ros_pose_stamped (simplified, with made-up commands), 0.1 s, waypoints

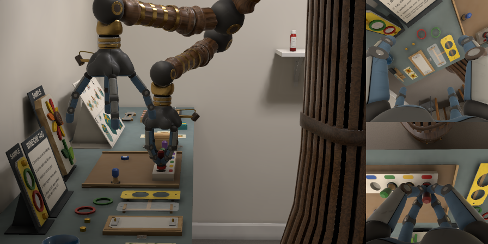R 475 -126 873, 2 0 -100, 85 53 2, 8, tips 0 -14 178, 13 0 178, 0 14 179, -15 0 179. L 658 163 1079, 0 0 -100, 0 -100 0, 195, tips 0 110 179, 110 0 179, 0 -110 179, -110 0 179. Base. Camera 778 1675 1365, -20 -96 -20, -98 21 0
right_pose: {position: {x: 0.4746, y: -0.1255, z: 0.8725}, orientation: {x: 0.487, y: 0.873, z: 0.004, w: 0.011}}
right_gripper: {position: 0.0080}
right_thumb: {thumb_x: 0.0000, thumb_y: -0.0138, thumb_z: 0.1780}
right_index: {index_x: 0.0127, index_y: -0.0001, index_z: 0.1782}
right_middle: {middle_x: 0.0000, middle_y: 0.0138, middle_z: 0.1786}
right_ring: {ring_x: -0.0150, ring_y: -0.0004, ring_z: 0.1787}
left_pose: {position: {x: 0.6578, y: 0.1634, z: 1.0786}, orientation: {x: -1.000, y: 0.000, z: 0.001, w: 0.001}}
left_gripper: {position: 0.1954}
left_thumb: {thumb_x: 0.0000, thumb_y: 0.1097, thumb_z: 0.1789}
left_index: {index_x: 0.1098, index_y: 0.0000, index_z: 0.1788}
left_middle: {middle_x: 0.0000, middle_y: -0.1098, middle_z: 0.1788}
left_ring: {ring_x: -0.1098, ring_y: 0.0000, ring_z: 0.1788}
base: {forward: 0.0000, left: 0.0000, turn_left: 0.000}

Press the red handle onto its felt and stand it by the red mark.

right_pose: {position: {x: 0.4750, y: -0.1252, z: 0.8595}, orientation: {x: 0.487, y: 0.873, z: 0.007, w: 0.007}}
right_gripper: {position: 0.0000}
right_thumb: {thumb_x: 0.0000, thumb_y: -0.0029, thumb_z: 0.1722}
right_index: {index_x: -0.0040, index_y: -0.0003, index_z: 0.1683}
right_middle: {middle_x: -0.0003, middle_y: -0.0033, middle_z: 0.1684}
right_ring: {ring_x: 0.0022, ring_y: 0.0004, ring_z: 0.1684}
left_pose: {position: {x: 0.6582, y: 0.1638, z: 1.0782}, orientation: {x: -1.000, y: 0.000, z: 0.001, w: 0.001}}
base: {forward: 0.0004, left: 0.0004, turn_left: 0.000}
